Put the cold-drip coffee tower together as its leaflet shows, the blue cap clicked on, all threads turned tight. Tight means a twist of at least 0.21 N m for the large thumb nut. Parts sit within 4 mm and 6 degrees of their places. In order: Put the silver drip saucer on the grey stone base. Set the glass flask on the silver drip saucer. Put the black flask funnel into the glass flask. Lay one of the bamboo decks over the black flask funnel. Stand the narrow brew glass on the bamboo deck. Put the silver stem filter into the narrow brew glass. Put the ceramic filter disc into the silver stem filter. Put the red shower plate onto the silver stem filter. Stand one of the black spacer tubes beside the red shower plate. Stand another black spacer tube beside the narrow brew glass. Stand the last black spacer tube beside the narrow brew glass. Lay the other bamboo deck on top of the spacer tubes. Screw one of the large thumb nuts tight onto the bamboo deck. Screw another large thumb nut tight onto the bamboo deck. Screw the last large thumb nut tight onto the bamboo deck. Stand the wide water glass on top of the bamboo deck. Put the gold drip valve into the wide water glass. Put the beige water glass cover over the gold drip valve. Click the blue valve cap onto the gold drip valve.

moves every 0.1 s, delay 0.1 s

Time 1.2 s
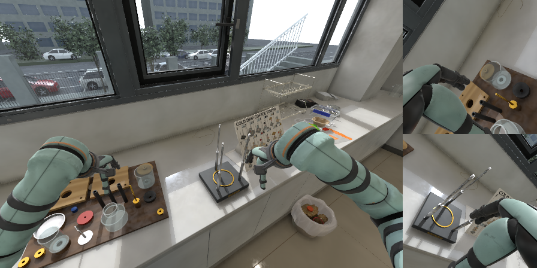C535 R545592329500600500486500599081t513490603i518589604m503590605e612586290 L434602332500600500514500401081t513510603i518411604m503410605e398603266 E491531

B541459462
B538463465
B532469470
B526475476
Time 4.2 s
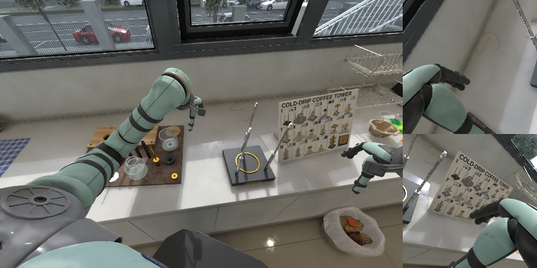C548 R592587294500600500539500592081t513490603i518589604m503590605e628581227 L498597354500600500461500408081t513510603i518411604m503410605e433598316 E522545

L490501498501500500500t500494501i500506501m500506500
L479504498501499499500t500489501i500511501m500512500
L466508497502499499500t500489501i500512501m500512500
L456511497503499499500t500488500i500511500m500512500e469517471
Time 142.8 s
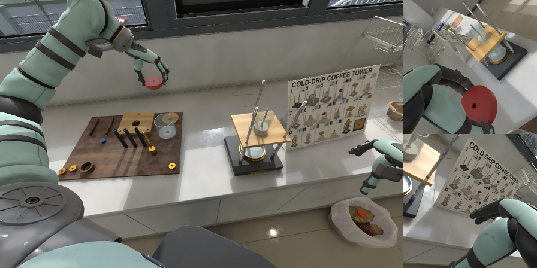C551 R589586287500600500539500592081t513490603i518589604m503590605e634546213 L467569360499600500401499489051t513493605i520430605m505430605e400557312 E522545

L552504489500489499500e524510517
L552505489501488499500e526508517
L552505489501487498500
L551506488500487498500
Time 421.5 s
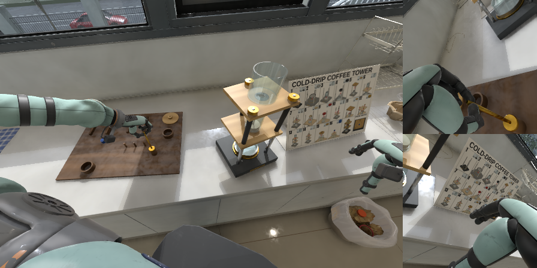C550 R589586287500600500539500592081t513490603i518589604m503590605e634546213 L445618347505600504421506439000t515470590i516456592m506463558e384534288 E522545

L500493499
L500485499500499500500
L500478499m500500498
L500475499
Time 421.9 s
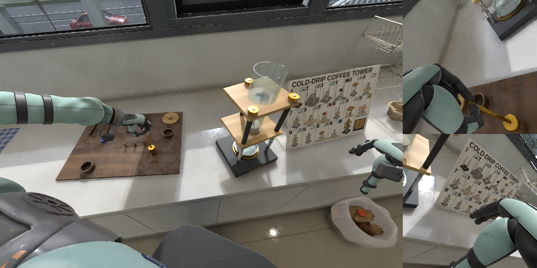C551 R589586287500600500539500592081t513490603i518589604m503590605e634546213 L445616347505600504421506439000t515470590i516456592m506463556e385531287 E522545

L502473499
L507471499500502500500m500499498
L515467499500504500500
L524462499500505499500
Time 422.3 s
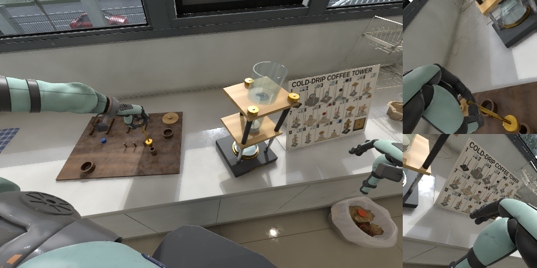C550 R589586287500600500539500592081t513490603i518589604m503590605e634546213 L446604347505600504421506439000t515470590i516456592m506463554e387523284 E522545

L529458499500506499500
L531456499500507500500
L532456499500507500500
L531456499499507499500
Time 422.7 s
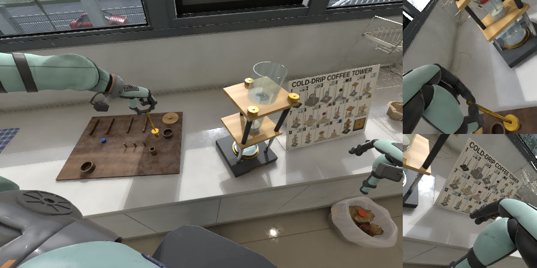C550 R589586287500600500539500592081t513490603i518589604m503590605e634546213 L458587347505600503416506447000t515470590i516456592m506462552e387522285 E522545

L530455500500507499500
L530456501500507500500
L531456500500507500500
L531456499500507500500
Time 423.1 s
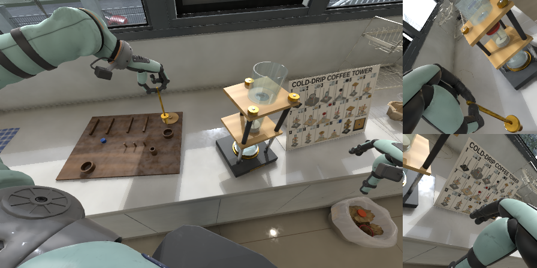C550 R589585287500600500539500592081t513490603i518589604m503590605e634546213 L472568347506600502411506456000t515470590i516456592m506462552e389540298 E522545

L531455498501507500500
L531454498501507500500
L531454499500507500500
L531455499500506499500
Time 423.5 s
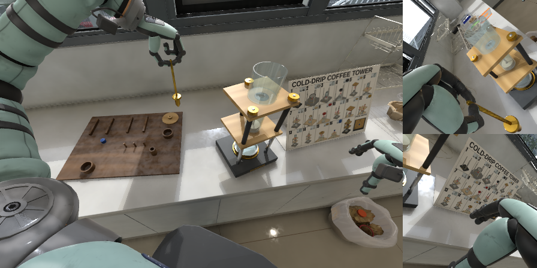C551 R589586287500600500539500592081t513490603i518589604m503590605e633546213 L486548347506600502406506466000t515470590i516456592m506462552e402541313 E522545

L532457499501505499500
L535459499
L539463499501499500500
L543469499501495499500
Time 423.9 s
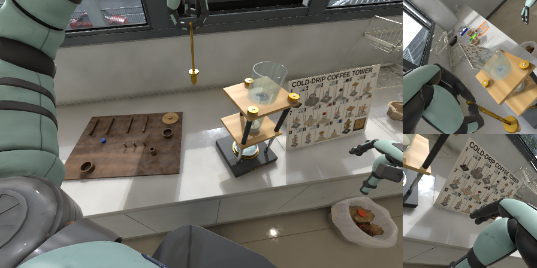C551 R589586287500600500539500592081t513490603i518589604m503590605e633546213 L500530347506600501404506473000t515470590i516456592m506462552e421532322 E522545

L546475499501490499500
L547481499501486499500
L547487499501484499500
L544494499501482499500
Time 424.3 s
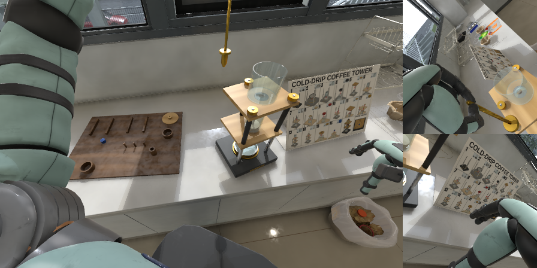C551 R589586287500600500539500592081t513490603i518589604m503590605e633546213 L521519347505600501408505460000t515470590i516456592m506462552e440521324 E522545

L540499500501481499500
L537502500501481499500
L531503500501483498500
L523503500501487498500
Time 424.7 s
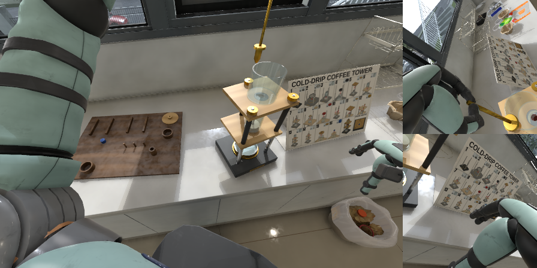C551 R589586287500600500539500592081t513490603i518589604m503590605e633546213 L539518346504600503423505437000t515470590i516456592m506462552e457514322 E522545

L513503500501492499500
L504501500501496499500
hold
hold
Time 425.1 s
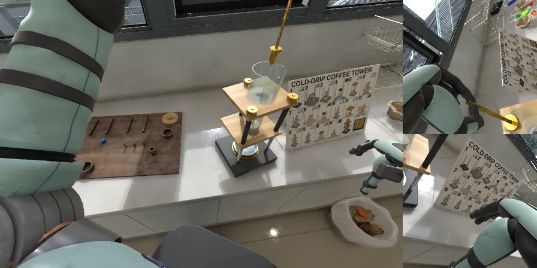C551 R588586287500600500539500592081t513490603i518589604m503590605e633546213 L547520347505600504432506427000t515470590i516456592m506462552e463512320 E522545

hold
hold
hold
L498499499
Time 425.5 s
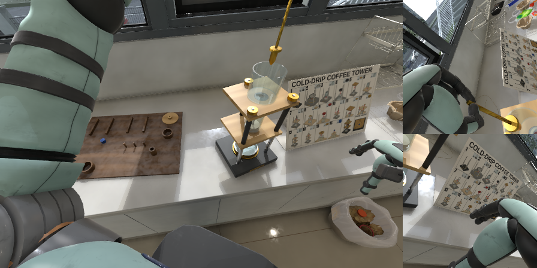C551 R589586287500600500539500592081t513490603i518589604m503590605e633546213 L547520347505600504432507427000t515470590i516456592m506462552e463512320 E522545

L497499499
hold
hold
hold
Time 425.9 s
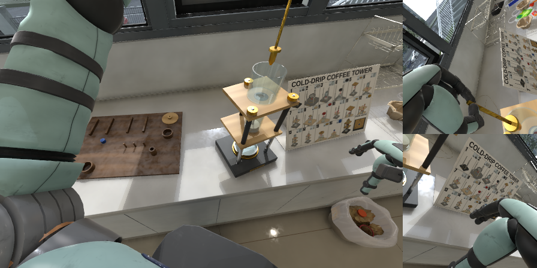C551 R589586287500600500539500592081t513490603i518589604m503590605e633546213 L546520347505600504432507427000t515470590i516456592m506462552e463512320 E522545

L499505497
L499513496501500500500
L498521497
L497527498
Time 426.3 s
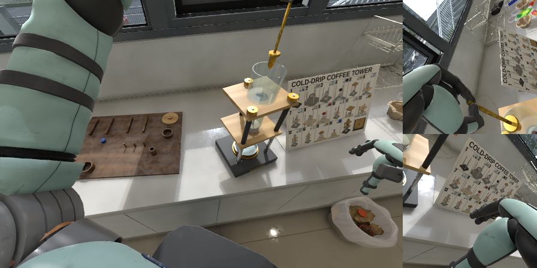C550 R589586287500600500539500592081t513490603i518589604m503590605e633546213 L547523346505600505432507427000t515470590i516456592m506462552e462514321 E522545

L498529499
L498528499
L499524499
L499518499
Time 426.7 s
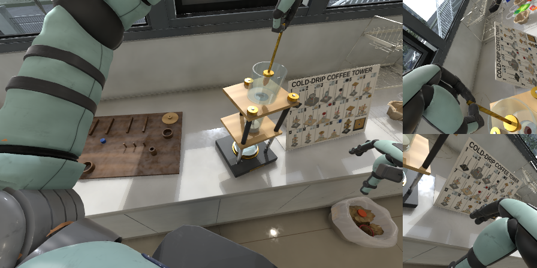C551 R589586287500600500539500592081t513490603i518589604m503590605e633546213 L546536346505600505432507427000t515470590i516456592m506462552e458520324 E522545

L498509498
L498501499
hold
hold
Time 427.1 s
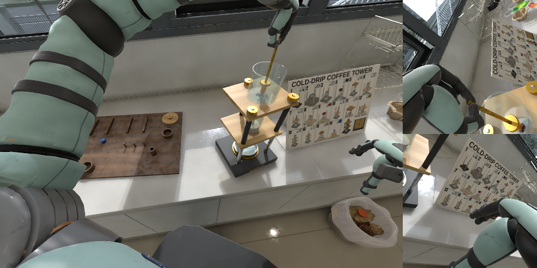C551 R589586287500600500539500592081t513490603i518589604m503590605e633546213 L546541346505600505432507427000t515470590i516456592m506462552e457523326 E522545

L499501498
L500503498501500500500
L499504499
L498504499
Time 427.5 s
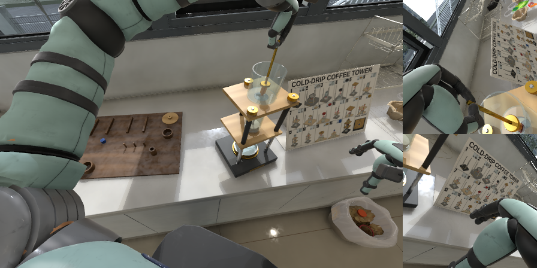C551 R589586287500600500539500592081t513490603i518589604m503590605e633546213 L547542345505600506432508427000t515470590i516456592m506462552e457524326 E522545

L498507499
L499511499
L499512499
L499511499
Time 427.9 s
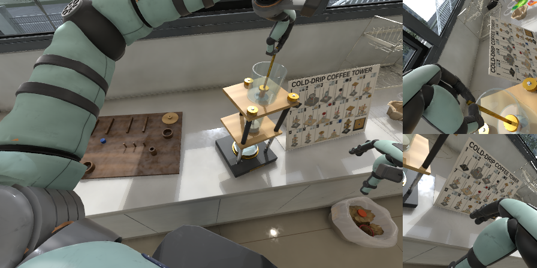C551 R589586287500600500539500592081t513490603i518589604m503590605e633546213 L547547345505600506432508427000t515470590i516456592m506462552e457526327 E522545

L499508499
L499505499
L498502499
hold
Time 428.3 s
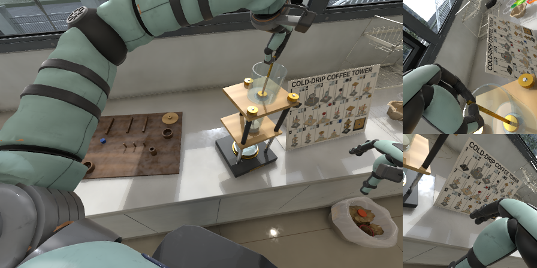C551 R589586287500600500539500592081t513490603i518589604m503590605e633546213 L547551345505600506432508427000t515470590i516456592m506462552e456528327 E522545

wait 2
Lt500497498i500503498
L499499499t500500501i500501500
Lt500501500i500499500
Lt500502500i500498500
Lt500502500i500497500
Lt500503500i500497500
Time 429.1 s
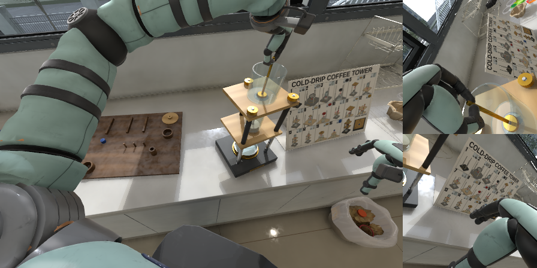C551 R589586287500600500539500592081t513490603i518589604m503590605e633546213 L547551345505600506432508427001t514472591i516455592m506462552e456528327 E522545

Lt500507500i499490500m500501504
Lt500505500m500502506
Lt500502500m500502506
Lm500500505
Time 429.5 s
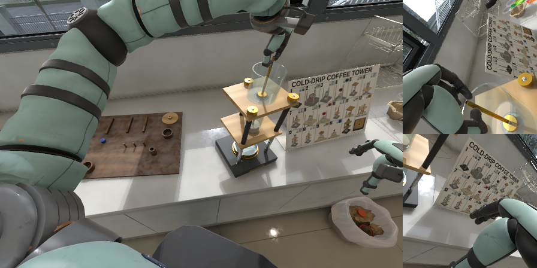C551 R589586287500600500539500592081t513490603i518589604m503590605e633546213 L547551345505600506432508427010t514477591i515446592m506464557e456528327 E522545

Lm500499504
hold
hold
L499489499m500500501
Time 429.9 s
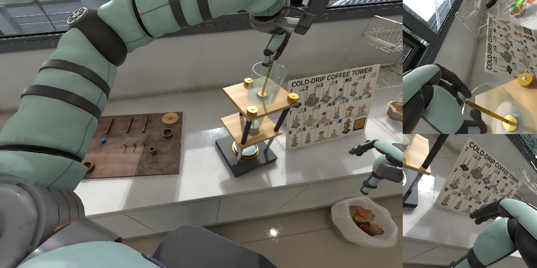C551 R589586287500600500539500592081t513490603i518589604m503590605e633546213 L547551345505600506432508427010t514477591i515444592m506463561e456528327 E522545

L499480499501499500500
L498479499
L498481499
L498488500
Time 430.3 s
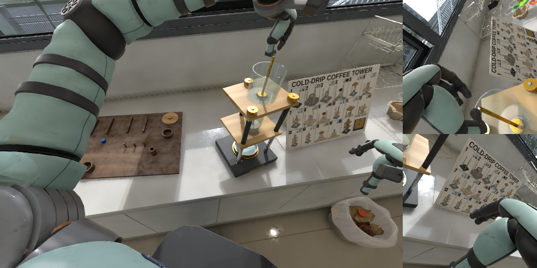C551 R589586287500600500539500592081t513490603i518589604m503590605e633546213 L547544345505600507433508426010t514477591i515444592m506463562e457525326 E522545

L499495499
hold
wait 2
Lt500502503i499497504m499500504
Lt500511511i500486512m499496519
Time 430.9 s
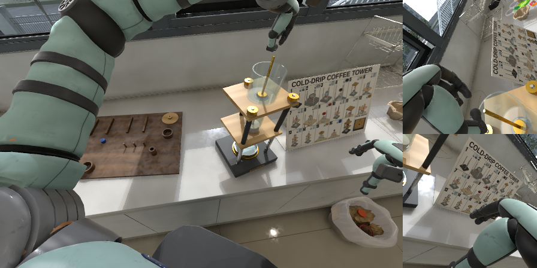C551 R589586287500600500539500592081t513490603i518589604m503590605e633546213 L547543345505600507433508426010t514477591i515444592m506463562e457523326 E522545

Lt501521514i502475513m499478537
Lt500529510i505472507m499456538
Lt499524503m499456524
Lt498514499i504492499m502465508
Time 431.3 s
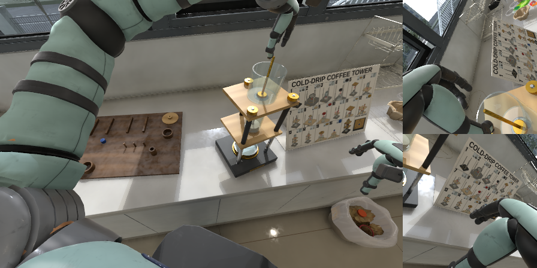C551 R589586287500600500539500592081t513490603i518589604m503590605e633546213 L547543345505600507433508426051t515496605i516420606m503446598e457523326 E522545

Lt499506498i502497499
hold
Lm501497499
L497500500500499500500t499493501i500503500m500501499
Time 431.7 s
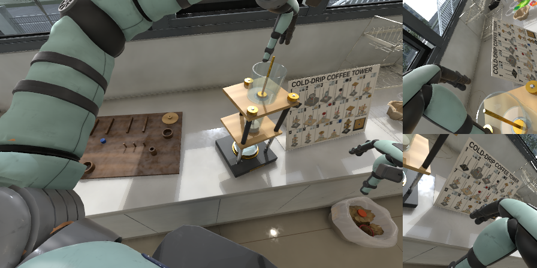C551 R589586287500600500539500592081t513490603i518589604m503590605e633546213 L547543345505600507433508426081t513510603i520412605m505412606e457523326 E522545

L492506503499498500500t499487501i500507500m500508499
L484513507499496500500t499484501i500510500m500512500e490512505
L475521513500495501500t500487500m500512500
L468529517499494501500t500487500i501508499m500512500
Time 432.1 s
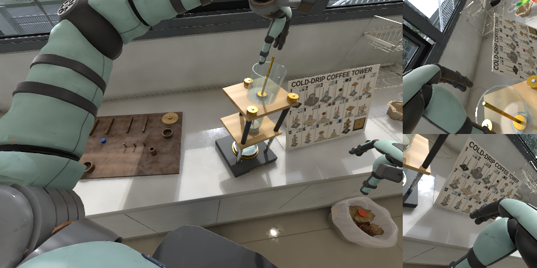C550 R589586287499600500539500592081t513490603i518589604m503590605e633546213 L544546347504600506435508424067t513499604i519421606m505418605e455526327 E522545

L465533519499493500500t500493500i501510500m500512500
L464533520499492500500t500495500i501500500m500501500
L464533520499492500500t500492500i500501500m500501500
L464534520499492501500t500499500i500502500m500502500
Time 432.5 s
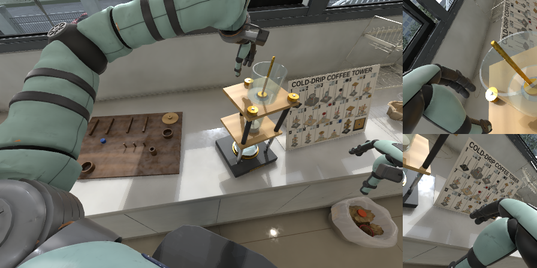C551 R589586287500600500539500592081t513490603i518589604m503590605e633546213 L530560356503600506444507418045t513488604i520430606m505431605e442534329 E522545

L465534521499493501500t500499500m500505500
L465534521499493500500i500505500m500505500
L465534520499492500500i499500500m500501500
L464534519500492501500t500495500i499502500m500501500
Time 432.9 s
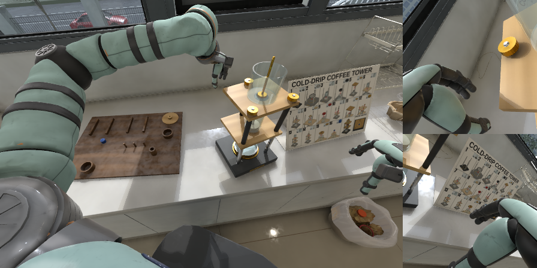C551 R589586287500600500539500592081t513490603i518589604m503590605e633546213 L514576366502600504453505412041t512486604i520432606m505433605e429542327 E522545

L464534519500492501500t500501500i500503500m500502500
L465533519499492500500t500498500i500503500
L465534519499493500500t500502500
L465534519499493500500
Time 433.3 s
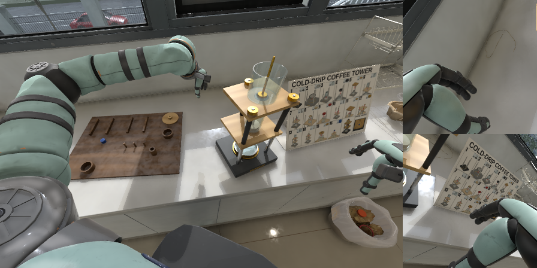C551 R589586287500600500539500592081t513490603i518589604m503590605e633546213 L499592375501600503465504407037t512484604i520435606m505435605e420549325 E522545

L465534518500492500500t500502500
L465533519500492500500
L465533519499492501500
L465534519499492501500
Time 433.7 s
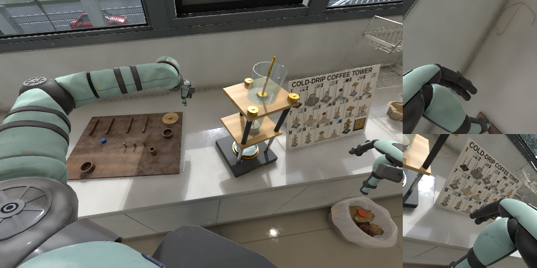C551 R589586287500600500539500592081t513490603i518589604m503590605e633546213 L484608384501600502475502403038t512486604i520435606m505436605e414556321 E522545

L465534518500493500500
L465533518500493500500
L467532518500493500500
L470529516500493500500
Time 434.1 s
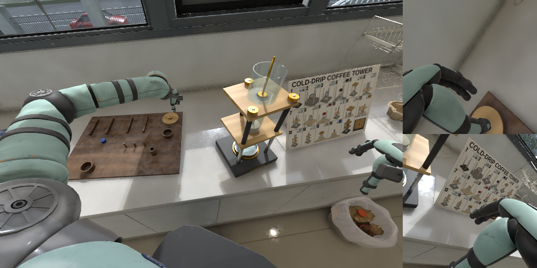C551 R589586287500600500539500592081t513490603i518589604m503590605e633546213 L468624393500600500487500401038t512486604i520435606m505436605e412562320 E522545

L477521512500495500500e505509501
L486513507500497500500
L493505503
L498500500501499500500
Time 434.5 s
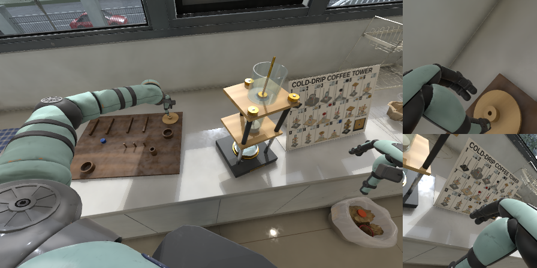C551 R589586287500600500539500592081t513490603i518589604m503590605e634546213 L458634399501600499494499400038t512486604i520435606m505436605e413566319 E522545

hold
hold
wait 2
L501498499
L502498499
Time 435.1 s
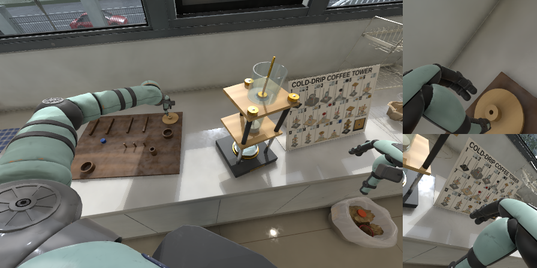C551 R589586287500600500539500592081t513490603i518589604m503590605e633546213 L457635399501600500495500400038t512486604i520435606m505436605e413567320 E522545

hold
hold
hold
L499504499
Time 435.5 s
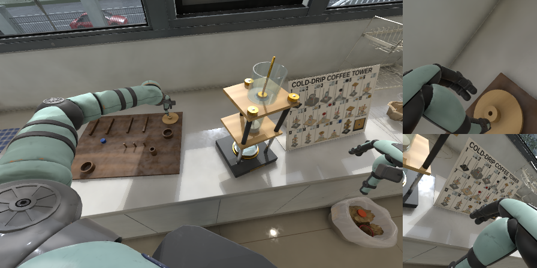C551 R589586287500600500539500592081t513490603i518589604m503590605e633546213 L458635400501600500495500400038t512486604i520435606m505436605e413567320 E522545

L498510499500499501500
L499513500
L499514500
L499513499500501500500
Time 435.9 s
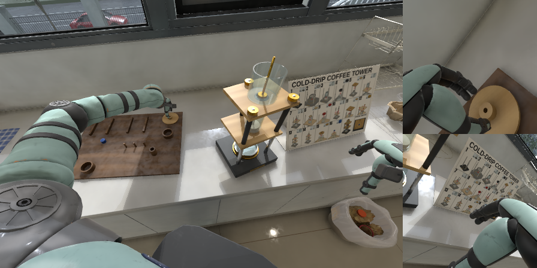C550 R589586287500600500539500592081t513490603i518589604m503590605e634546213 L457639400500600500496500400038t512486604i520435606m505436605e415569320 E522545

L500511499
L500509498
L500507498
L500503499
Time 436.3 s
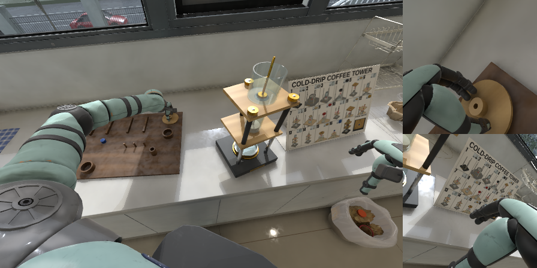C551 R589586287500600500539500592081t513490603i518589604m503590605e633546213 L457645400500600499495499400038t512486604i520435606m505436605e416573320 E522545

hold
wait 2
Lt500495500i500505500m500505500
hold
Li500505500m500505500
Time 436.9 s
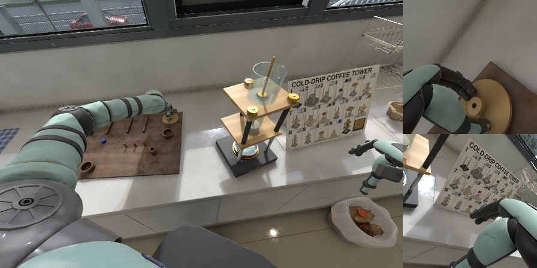C550 R589586287500600500539500592081t513490603i518589604m503590605e633546213 L457646400500600500495500400037t512486604i520436605m505436605e417573320 E522545

Lt500496500i500506500m500505500
Lt500496500i500506500m500505500
Lt500496500i500506500m500505500
Lt500498500i500507499m500505500
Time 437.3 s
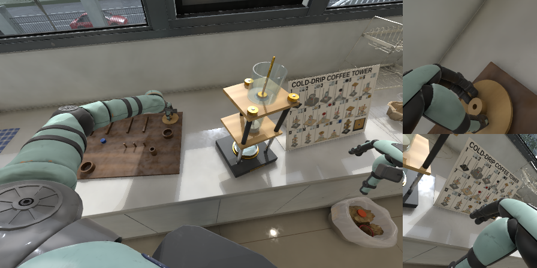C550 R589586287500600500539500592081t513490603i518589604m503590605e633546213 L457646400500600500495500400026t512480605i520440606m505443605e417573320 E522545

Lt500501500i500508499m500505500
Li500508499m500505500
Li500506500m501500500
Lt500499500i500501500m500501500
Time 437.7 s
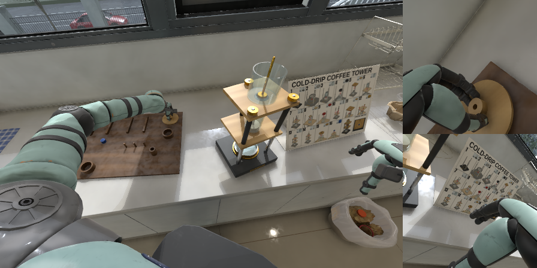C550 R589586287500600500539500592081t513490603i518589604m503590605e633546213 L457646400500600500495500400020t512480605i520447605m505448605e417573320 E522545

Lt501492498i499502499m500502499
Lt501485496i499504498m499506497
Lt502482495i499507497m499508496
hold
Lt501484496i499507498m500508497
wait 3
L500490499
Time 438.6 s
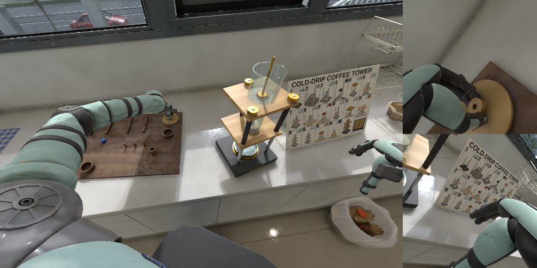C550 R589586287500600500539500592081t513490603i518589604m503590605e633546213 L457646400500600499495499400017t513478604i520448605m505449605e417573320 E522545

L503479497500499500500
L510468493500500500500t500490498i499505499m500506498
L518462488500502500500
L523457486500503500500t500488497i499506498m500507497
